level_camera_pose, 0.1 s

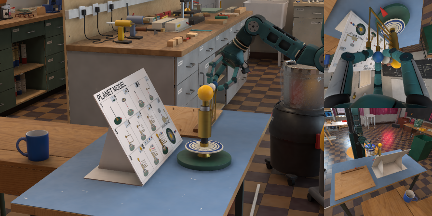R 181 416 1800, -53 74 -42, 22 -36 -91, 29, tips 0 -22 152, 19 11 153, -21 12 152. Base. Camera 647, 0 27 96, 100 0 0
R545604700447574458522464409029t500500500i500500500m500500500 B500500500

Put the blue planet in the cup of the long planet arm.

R545604700447574458522464409035t500495500i504503500m496502500
